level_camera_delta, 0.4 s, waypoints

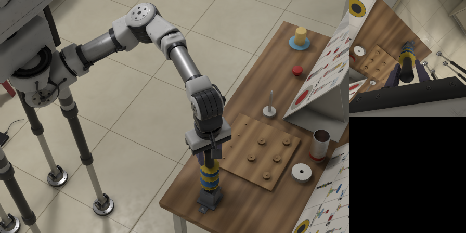R 23 1297 861, 1 100 -1, -91 1 -42, 38. Camera 1528, -4 79 61, 100 5 0

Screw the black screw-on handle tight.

R500500500498398500500
